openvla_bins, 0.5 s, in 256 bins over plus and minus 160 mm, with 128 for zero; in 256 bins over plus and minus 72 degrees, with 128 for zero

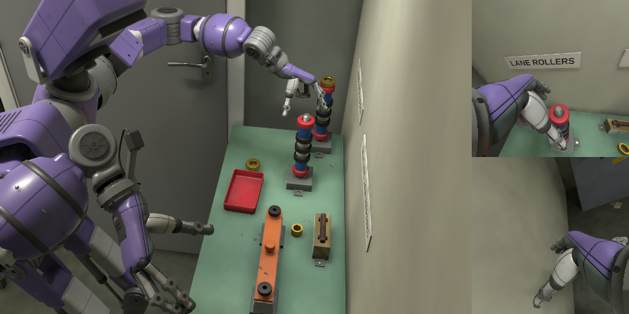R -56 155 735, 85 44 30, -21 80 -56, 96, tips 15 -12 123, 21 106 124, 4 106 125, -13 107 122. L 189 -130 1417, 12 95 29, -95 20 -24, 96, tips 15 11 123, 23 -105 124, 5 -94 126, -10 -40 66. Base. Camera 1852, 0 -76 -65

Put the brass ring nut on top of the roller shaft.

128 128 128 128 128 128 255 128 128 128 128 128 128 128 128 128 128 128 128 125 124 139 128 128 128 229 128 121 129 128 136 129 128 135 128 128 128 128 128 128 128
